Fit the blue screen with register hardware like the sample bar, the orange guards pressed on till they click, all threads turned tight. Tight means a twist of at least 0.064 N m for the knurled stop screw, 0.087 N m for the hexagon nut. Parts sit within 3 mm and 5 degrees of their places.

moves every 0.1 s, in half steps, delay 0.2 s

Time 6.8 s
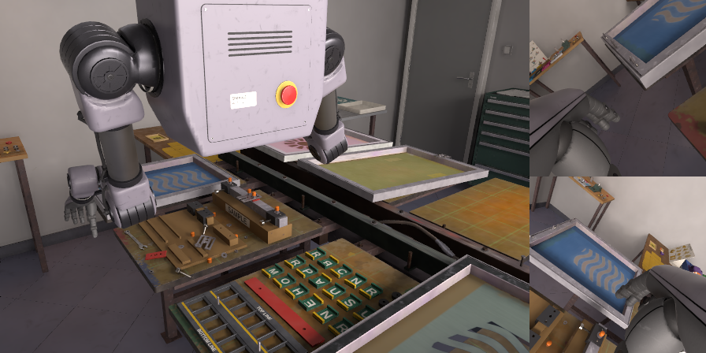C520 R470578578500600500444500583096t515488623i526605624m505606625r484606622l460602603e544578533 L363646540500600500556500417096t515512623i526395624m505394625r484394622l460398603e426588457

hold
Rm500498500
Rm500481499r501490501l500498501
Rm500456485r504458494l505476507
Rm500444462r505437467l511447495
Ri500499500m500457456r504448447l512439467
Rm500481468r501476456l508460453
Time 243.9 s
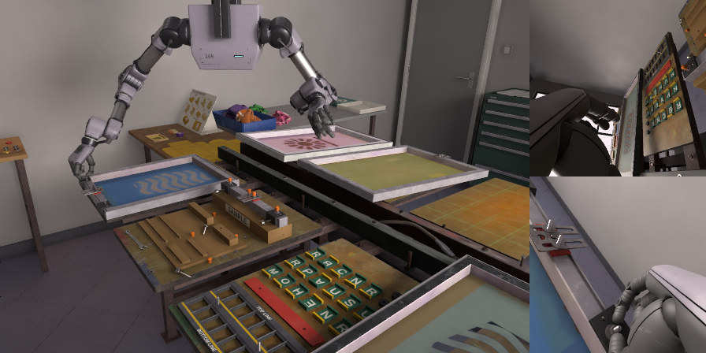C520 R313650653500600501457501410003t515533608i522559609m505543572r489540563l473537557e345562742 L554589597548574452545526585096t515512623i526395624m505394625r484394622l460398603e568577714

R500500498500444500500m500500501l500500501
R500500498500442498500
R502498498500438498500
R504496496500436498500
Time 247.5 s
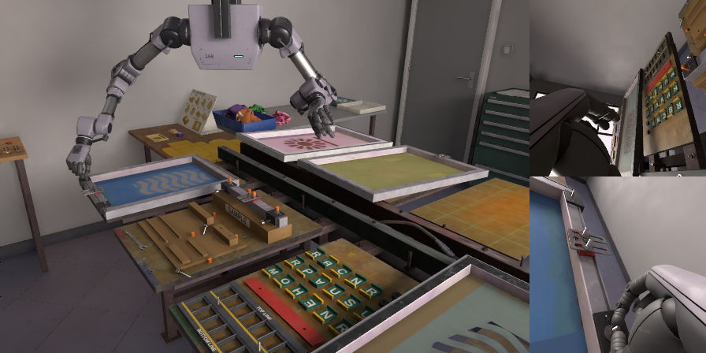C520 R313650653501600501479501402000t514536608i522555609m505544565r488541557l473538553e340557741 L554589597548574452545526585096t515512623i526395624m505394625r484394622l460398603e568577714

R502502502500592502500
R502502502500606502500
R502502502500616502500
R504502502500616502500
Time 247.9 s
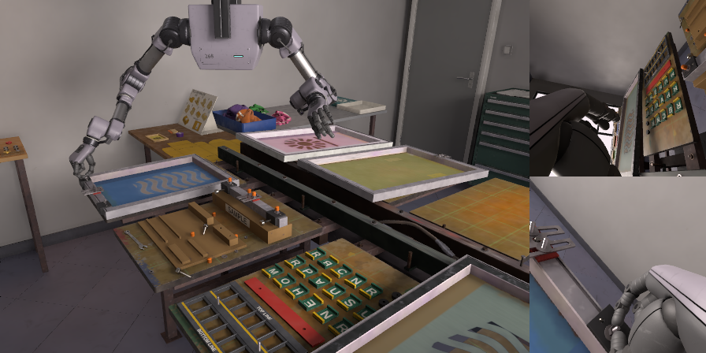C520 R313650653501600501432501427000t514536608i522555609m505545563r488542556l472539552e349566743 L553589597548574452545526585096t515512623i526395624m505394625r484394622l460398603e568577714

R504502500502616502500
R504502500502620500500
R506502501502622500500
R506502499502618500500
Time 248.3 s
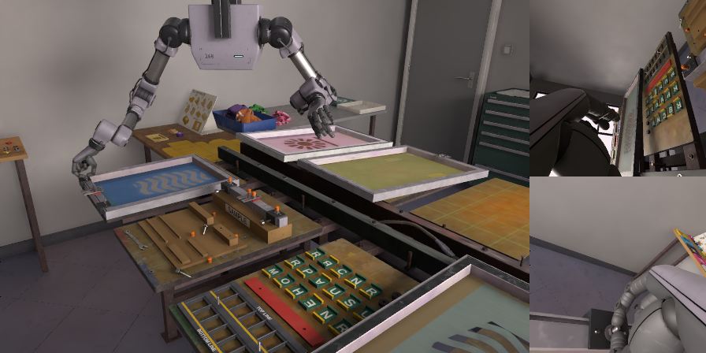C520 R314650654501600499400501499000t514536608i522555609m505545563r488543556l472539551e362581731 L554589597548574452545526585096t515512623i526395624m505394625r484394622l460398603e568577714

R506502499502604500500
R504502498502562500500
R502502500502524500500
hold
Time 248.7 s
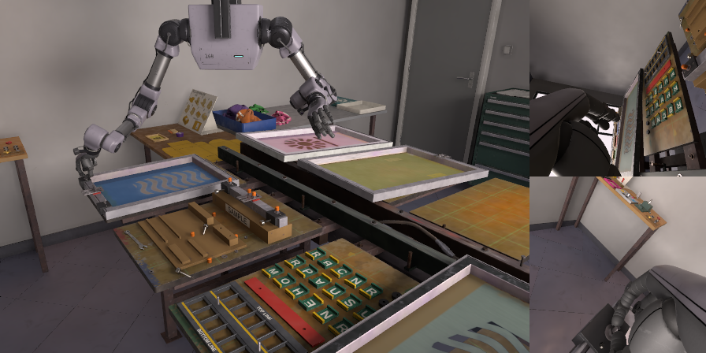C520 R315650654500600499431501572000t514536608i522555609m505545563r488543556l472539551e366587710 L554589597548574452545526585096t515512623i526395624m505394625r484394622l460398603e568577714

hold
R500502500502496498500t502506497i499495497
R496502500502486498500t501501499i500499499
R494502499500450500500t500499500i500501500
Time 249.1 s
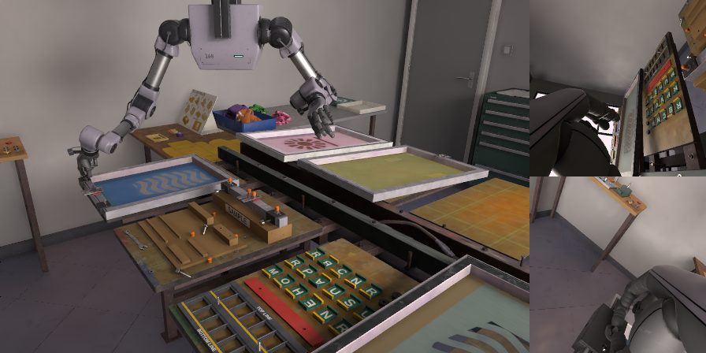C520 R315650654499600499439500579000t514536608i522555609m505545563r488543556l472539551e366587707 L554589597548574452545526585096t515512623i526395624m505394625r484394622l460398603e568577714

R494502501500410500500
R496502504500386500500t500499500i500502500
R496502502500384500500t500499500
R496500500500382502500t500497500i500503500
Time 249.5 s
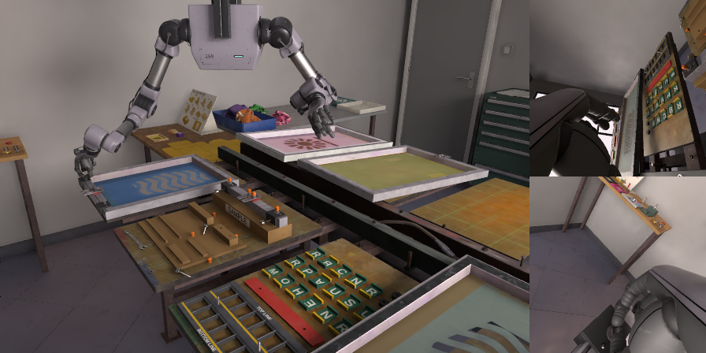C520 R314650653500600499416501554001t514535608i522555609m505545563r488543556l472539551e366587715 L554589597548574452545526585096t515512623i526395624m505394625r484394622l460398603e568577714

R496498498498382500500
R498498498498382500500
R498498496498382500500t501500500i500501500m500499505r500498504l500499503
R500500496498390500500t501501500i500501500m500498507r500497506l500498505
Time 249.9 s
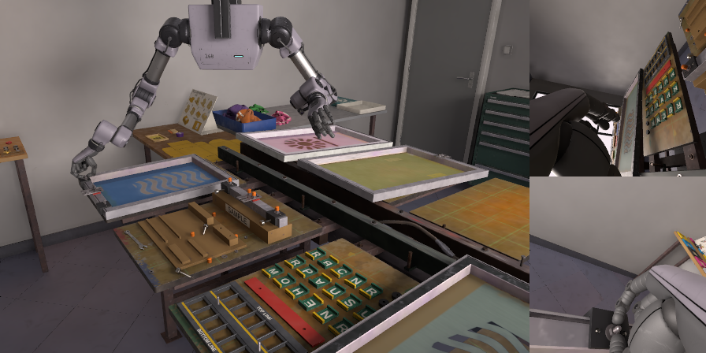C520 R313651653500600501403501476004t514532608i522558609m505545563r488543556l472539551e359578735 L554589597548574452545526585096t515512623i526395624m505394625r484394622l460398603e568577714

R498498498498398500500m500498508r500498508l501498505
R498498498498414500500m500500506l500499505
R498498498498426500500m500501504r500500504
R498500498500440500500
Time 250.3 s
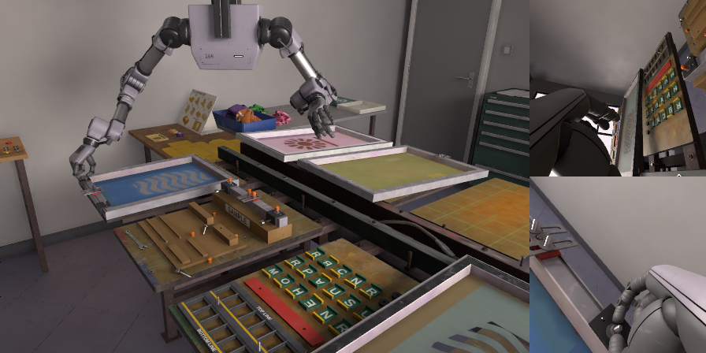C520 R313651653500600501447501415004t515532608i522559609m505543570r489540562l473538556e347564743 L554589597548574452545526585096t515512623i526395624m505394625r484394622l460398603e568577714

R498500498500442500500
R500498498500444500500m500500501
R500498498500442498500
R502498498502442498500
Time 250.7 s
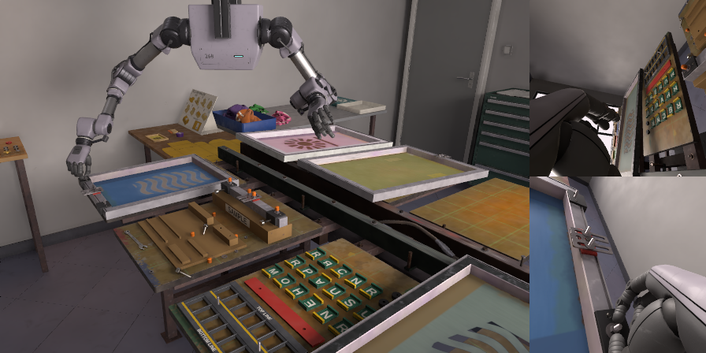C520 R313651652500600500491500400004t515533608i522560609m505544573r489540565l473537559e339556739 L554589597548574452545526585096t515512623i526395624m505394625r484394622l460398603e568577714

R502498496500442498500
R504500498502430500500
R504500496500408500500
R506498497500392498500
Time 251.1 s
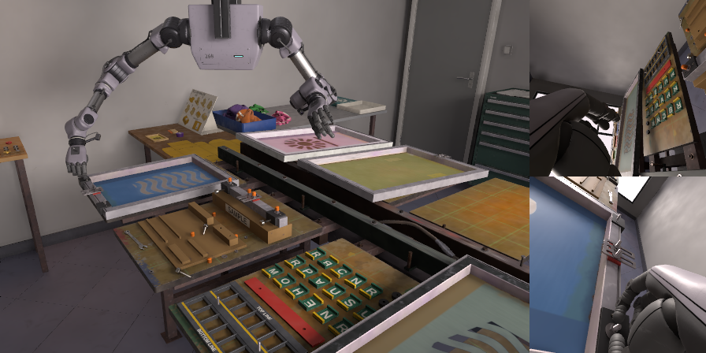C520 R313650652500600500531501405004t515533608i522560609m505544574r489540566l473537559e333552731 L554589597548574452545526585096t515512623i526395624m505394625r484394622l460398603e568577714

R506498499500386498500
R506500501502382500500
R506502503504382500500
R506500501504402500500
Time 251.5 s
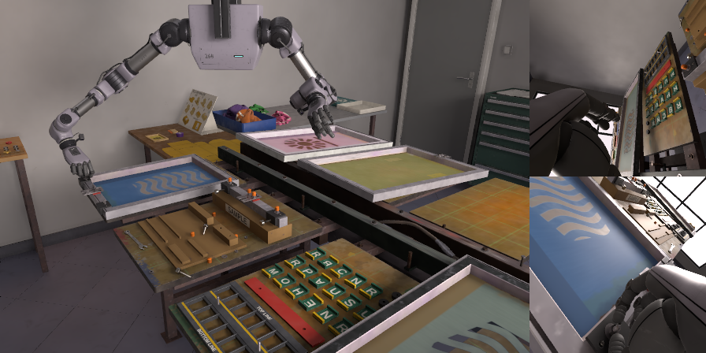C520 R314650652499600499585500448004t515533608i522560609m505544574r489540566l473537559e337562715 L553589597548574452545526585096t515512623i526395624m505394625r484394622l460398603e568577714

R506498501504444498500
hold
hold
hold
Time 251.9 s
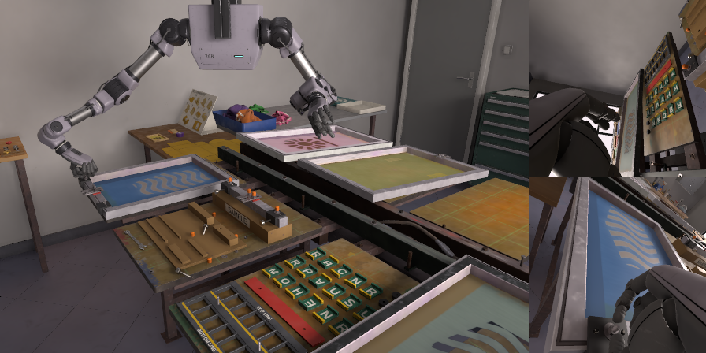C520 R315650651500600498600500510004t515533608i522560609m505544574r489540566l473537559e344568695 L554589597548574452545526585096t515512623i526395624m505394625r484394622l460398603e568577714

R500502500502496502500t501503500i500497500
R498502502502494502500t500505500i499496500
R500500502500498500500i499495500
R500500500500510500500t500499500i500495500
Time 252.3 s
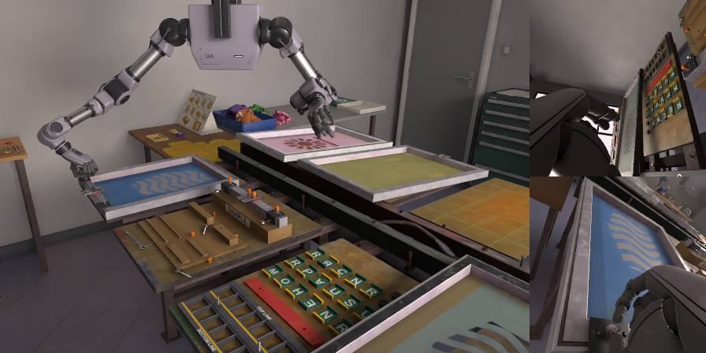C520 R315650652500600500599500512003t515533608i522559609m505544574r489540566l473537559e344569694 L554589597548574452545526585096t515512623i526395624m505394625r484394622l460398603e568577714

R498502500500550500500i500498500
R496502500500590500500t501502499i500498499m500500499
R494500503500614500500t501505498i500497498m500500497r500501498l500501498
R496498502500620500500i500496497r500500497l500500497
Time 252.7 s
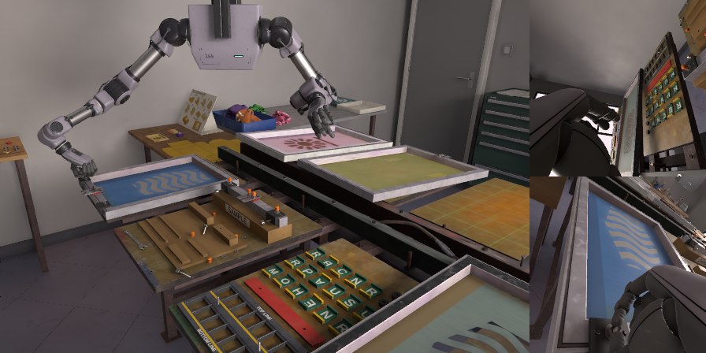C520 R315650651499600500600501500000t515535608i522555610m505544574r489540566l473537559e343568697 L554589597548574452545526585096t515512623i526395624m505394625r484394622l460398603e568577714

R496500502498620500500t501505498i500493496m500500497
R496500502498616500500t501506498m500500497r500500497l500500498
R498500504498594500500i499492496m500500497r500500497l500500498
R498500504498572500500t501507497i499491495m500500497l500500498
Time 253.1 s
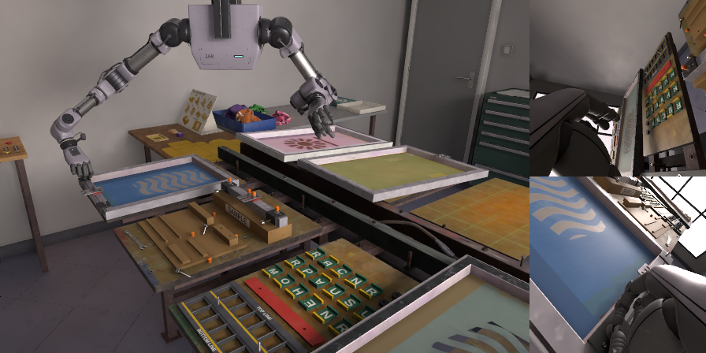C520 R314650652499600502568502427000t515536608i522556610m505544571r489540563l473538556e335558722 L554589597548574452545526585096t515512623i526395624m505394625r484394622l460398603e568577714

R498502502498560500500t502507497m500500497r500500497l500500498
R498502502498558500500
R498502504498558500500m500500497r500501497l500501498
R500502504498556500500
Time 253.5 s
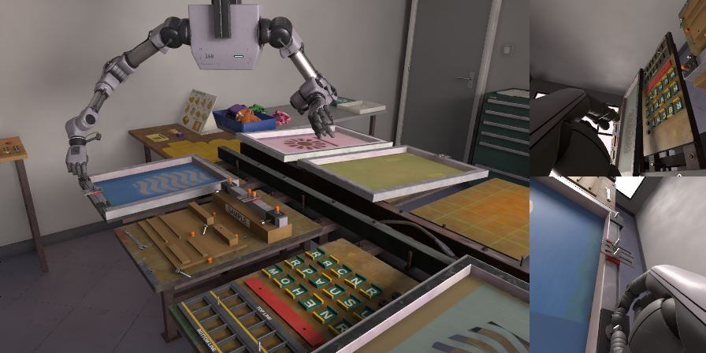C520 R313650652500600502519502402000t514536608i522556610m505544567r489540560l473538554e334552733 L554589597548574452545526585096t515512623i526395624m505394625r484394622l460398603e568577714

R502502504498558500500
R502502504498558502500t502508496m500501498r500501499l500501499
R502502504500570502500
R502502504500584500500
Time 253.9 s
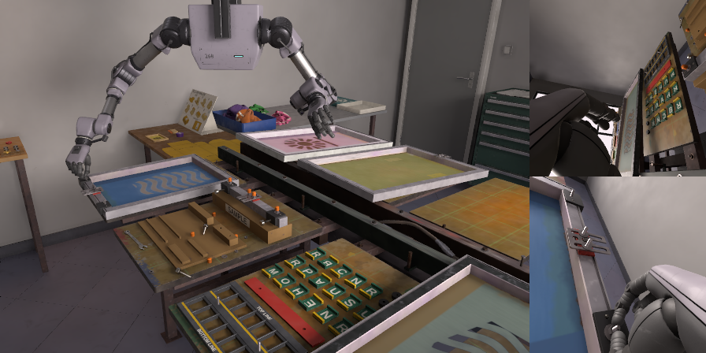C520 R313650652501600501479501402000t515536608i522555609m505544565r488541557l473539552e341558740 L553589597548574452545526585096t515512623i526395624m505394625r484394622l460398603e568577714

R504502504500596500500t503508496r500501499l500501499
R504502504500608502500
R504502504500614502500
R504502502500618500500
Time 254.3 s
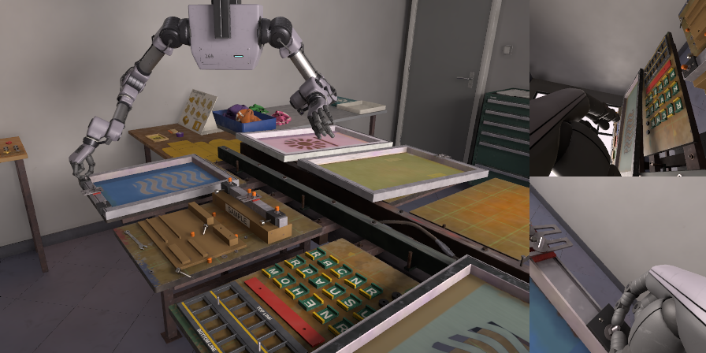C520 R313650653501600500430501429000t514536608i522555609m505545563r488542556l472540551e350567742 L553589597548574452545526585096t515512623i526395624m505394625r484394622l460398603e568577714

R504502502500618500500
R504502500502618500500
R506502501502620500500
R506502499502620500500
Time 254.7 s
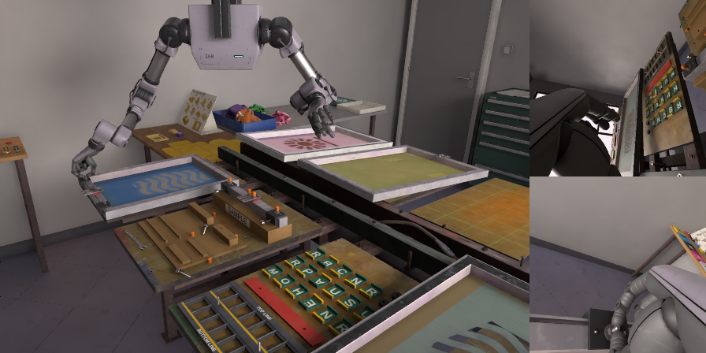C520 R314650654501600499400501502000t515536608i522555609m505545563r488543556l472540551e362582730 L554589597548574452545526585096t515512623i526395624m505394625r484394622l460398603e568577714

R506502499502602500500
R504502498502560500500
hold
hold
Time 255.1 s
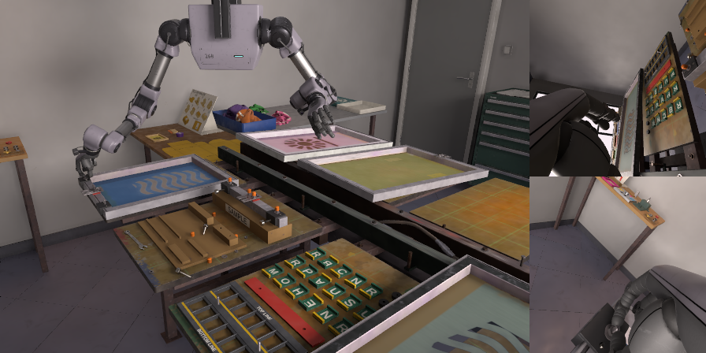C520 R314650654500600499432501573000t515536608i522555609m505545563r488543556l472540551e366587709 L554589597548574452545526585096t515512623i526395624m505394625r484394622l460398603e568577714

hold
R498502500502496500500t502505498i500496498
R496502498500486500500t500501500i500499500
R494502497500450500500t500499500i500501500
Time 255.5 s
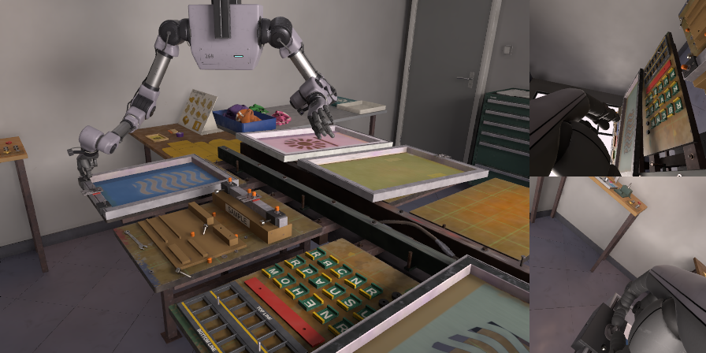C520 R315650653500600499438500579000t515536608i522555609m505545563r488543556l472540551e366587706 L553589597548574452545526585096t515512623i526395624m505394625r484394622l460398603e568577714

R494502499500410500500
R496502502500388500500t500499500i500502500
R496502502500382500500t500498500i500502500
R496500500500380500500t500497500i500503500
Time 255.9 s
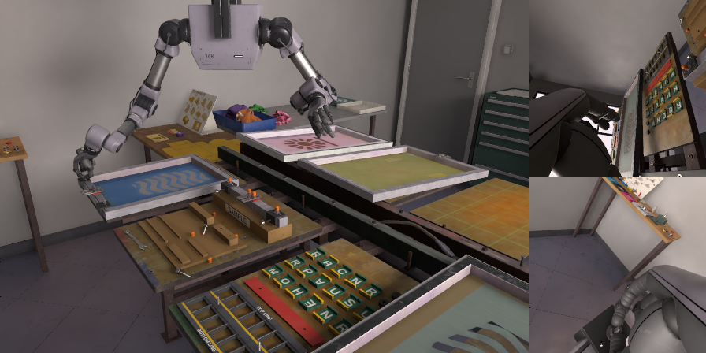C520 R314650653500600500411500546001t515535608i522556609m505545563r488543556l472540551e367587714 L554589597548574452545526585096t515512623i526395624m505394625r484394622l460398603e568577714

R496498498498380500500i500502500
R498498496498378500500t500499500i500502500m500499503r500499503l500499502
R498498496498382500500t501501500m500500506r500499505l501498505
R500498496498394498500m500500506r500499505l501498506
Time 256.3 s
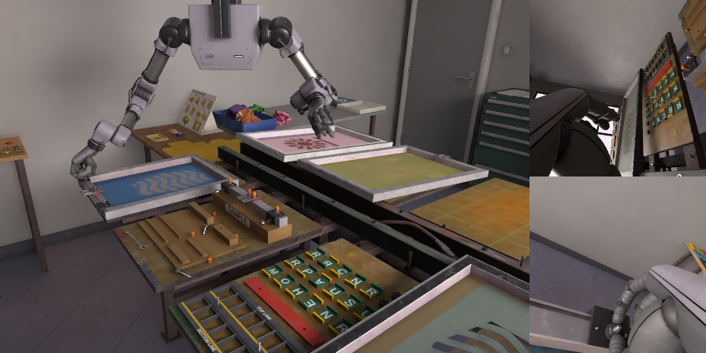C520 R313651653500600501406500466005t514532608i522558609m505545563r488543556l472540551e359578735 L554589597548574452545526585096t515512623i526395624m505394625r484394622l460398603e568577714

R500498498498408498500m500500506r500499506l500498505
R500498496498418500500i500501500m500499505r500499505l500500504
R500498496498426500500m500499504r500499504
R498498498498438498500m500500503r500499503l500500502
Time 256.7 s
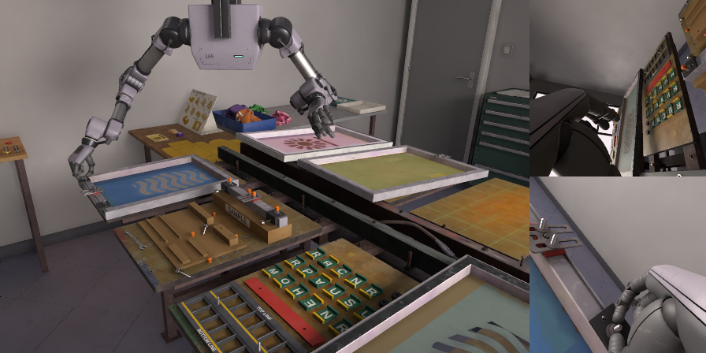C520 R313651652500600501452501412004t515533608i522559609m505544570r489541562l473537557e347565742 L554589597548574452545526585096t515512623i526395624m505394625r484394622l460398603e568577714

R498500498500442500500
R500500500500442500500r500500501
R502500498500442500500
R502498498500440498500
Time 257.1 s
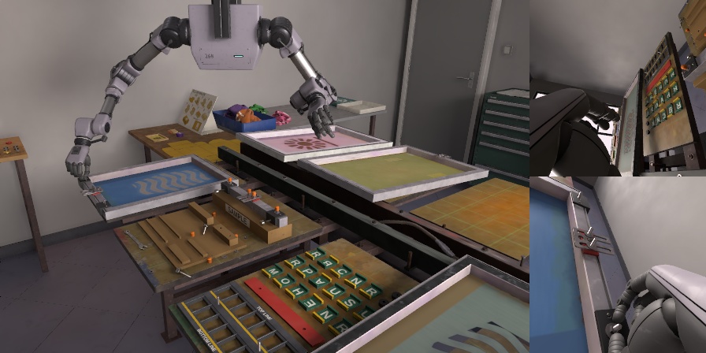C520 R313651652500600500494500400004t515533608i522560609m505544574r489540566l473537560e339557739 L553589597548574452545526585096t515512623i526395624m505394625r484394622l460398603e568577714

R504498496502440498500
R504498496500432498500
R504498498500414500500
R504498498500392500500
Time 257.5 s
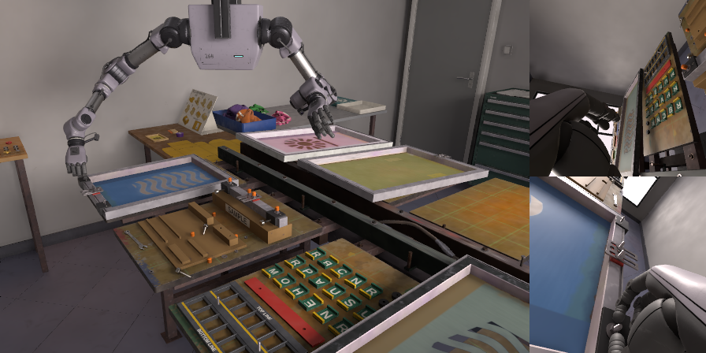C520 R313651651499600501535501406004t515533608i522560609m505544574r489540566l473537560e334553731 L553589597548574452545526585096t515512623i526395624m505394625r484394622l460398603e568577714

R506500499502382498500
R508502499502382498500
R508502503502382500500
R506500503504394500500
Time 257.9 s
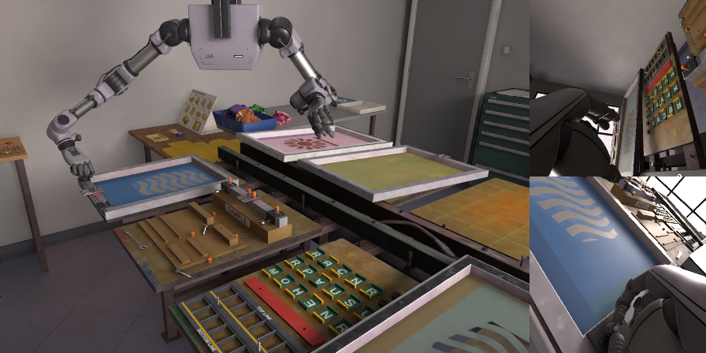C520 R314650651499600499590500455004t515533608i522560609m505544574r489540566l473537560e337562714 L554589597548574452545526585096t515512623i526395624m505394625r484394622l460398603e568577714

R504498500504432500500
R502498500504474500500
hold
hold
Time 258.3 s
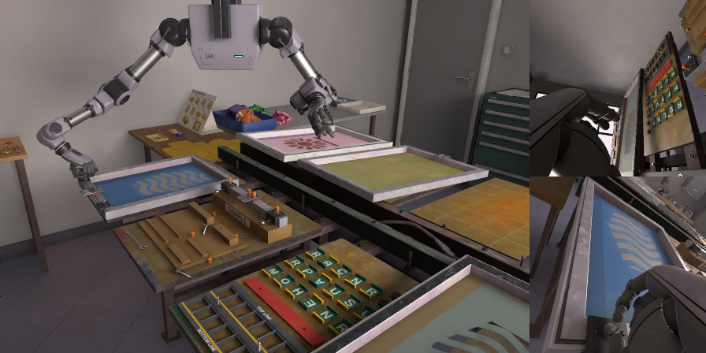C520 R315650651500600499599500514004t515533608i522560609m505544574r489540566l473537560e344568693 L554589597548573452545526585096t515512623i526395624m505394625r484394622l460398603e567577714

R500502500502498500500t500502500i500498500
Rt500505500i500496500
R498500502500502500500i500496500
R498500502500512500500t500499500i500495500
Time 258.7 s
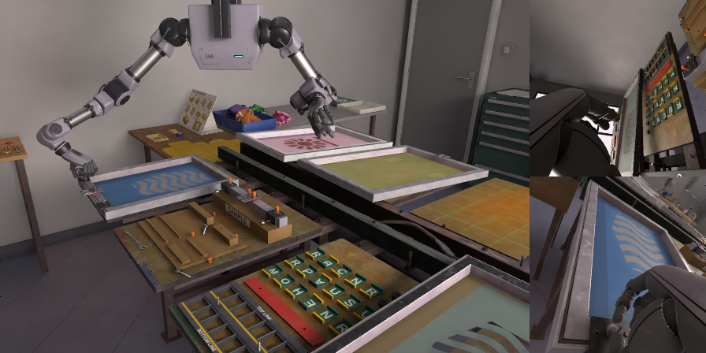C520 R314650651500600500599500515003t515534608i522559609m505544574r489540566l473537560e345569692 L554589597548574452545526585096t515512623i526395624m505394625r484394622l460398603e568577714

R498502502500550500500i499495500
R498502500500590502500t501500499i500499499
R494500503502614500500t501505498i500498498m500500498r500500498l500500498
R494498501500618498500t501506498i500497497m500500497r500500497
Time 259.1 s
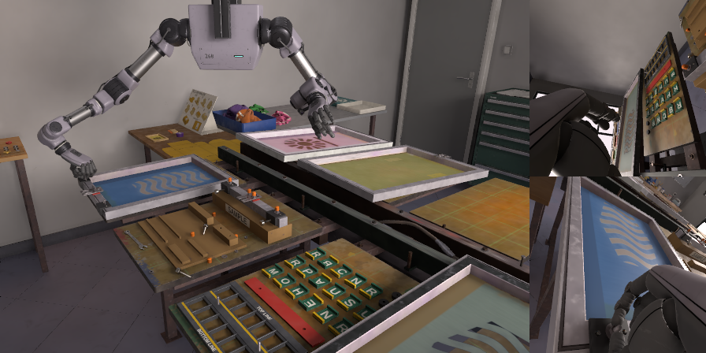C520 R314651651500600500600500492000t515534608i522555610m505544574r489540566l473537560e343568695 L554589597548574452545526585096t515512623i526395624m505394625r484394622l460398603e568577714

R496498500498620500500t501506498i500494497m500500497l500500497
R496498500498616500500i499493496m500500497r500500497
R496498500496596500500t501505499m500500497r500500497l500500498
R496498500496574500500t501506498i500492495m500500497l500500498
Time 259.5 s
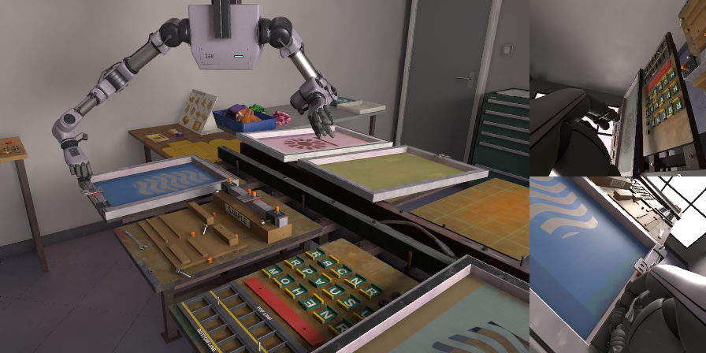C520 R313651652499600502562502421000t516537607i522556610m505544571r489540563l473537557e336559721 L554589597548574452545526585096t515512623i526395624m505394625r484394622l460398603e568577714

R496498502498562502500i499491495m500500497r500500497l500500498
R496500502500558502500m500500497l500500498
R500498500498558500500t501505498i499492495m500500497r500501497l500501498
R500498500498558500500m500500497l500501498
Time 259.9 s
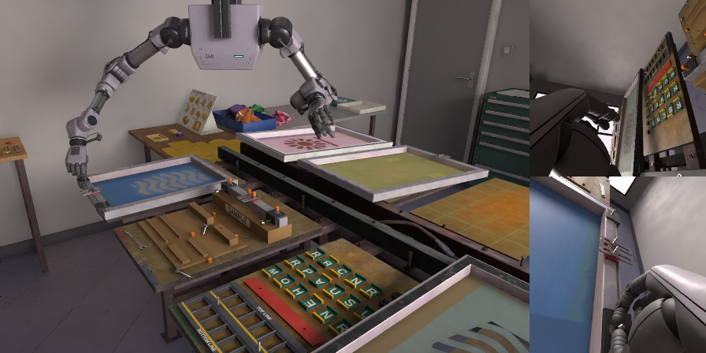C520 R313651652500600501513501401000t515538607i522556610m505544568r489540560l473537555e334553733 L554589597548574452545526585096t515512623i526395624m505394625r484394622l460398603e568577714

R500498500498558500500t502506498i499491494m500500497r500501498l500501498
R500498500498560500500t502503499i500493495m500501498r500501498
R500500502498570500500t502501500i500495496m500501500r500501500l500501500
R498500502500582502500m500500502r500500502l500501501
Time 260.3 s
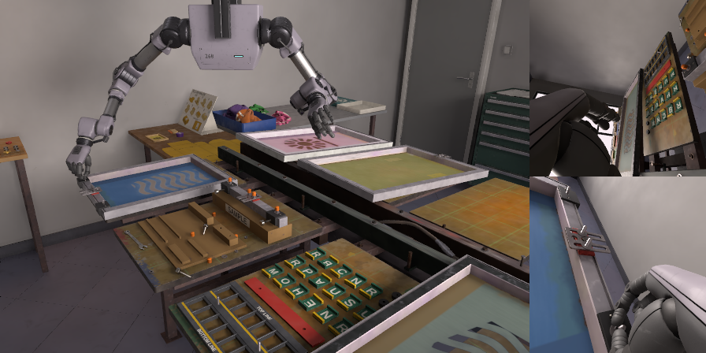C520 R313651652501600501473501404000t514538607i522556610m505544564r488541557l473538552e341558740 L554589597548574452545526585096t515512623i526395624m505394625r484394622l460398603e568577714

R498500502500596502500
R500500502500604502500m500499503r500500502l500500502
R500500504500612500500
R502500504500618500500
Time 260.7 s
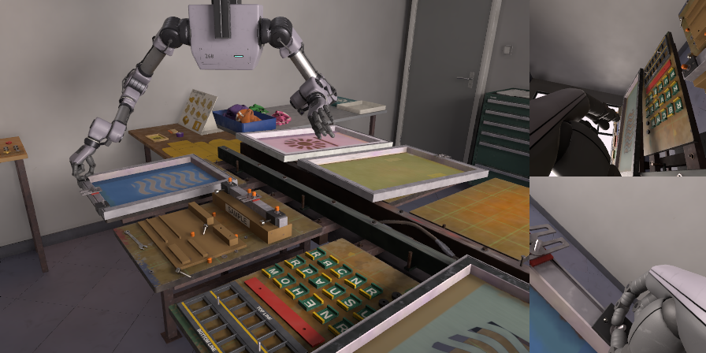C520 R313651653501600500424501436000t515538607i522556610m505544565r488541559l472539553e350568742 L554589597548574452545526585096t515512623i526395624m505394625r484394622l460398603e568577714

R502498504502620500500
R504498502502618500500t500501500m500500501r500499501
R504498500502618500500t500502500i500494496
R506498499502618500500t500504498i499494497m500500499r500499500
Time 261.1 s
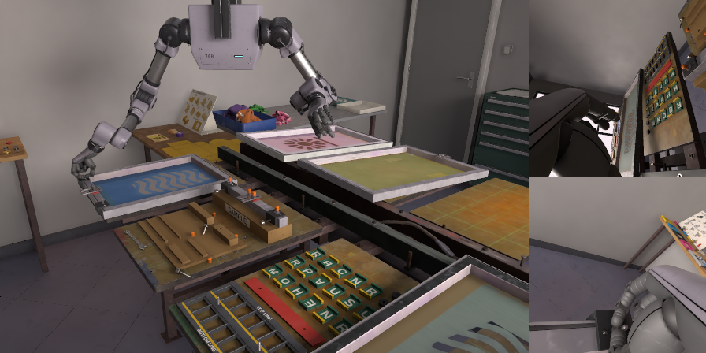C520 R313651653501600499401501513000t516538608i522555610m505544567r488542559l473539554e363582729 L554589597548574452545526585096t515512623i526395624m505394625r484394622l460398603e568577714

R506498499502600500500t501505498r500501499l500500499
R504496498502560498500t501505498i500494496m500501498r500501498
Rt501505498i500495497m500501498r500501498l500500498
Ri500494497m500501498r500501498l500501498
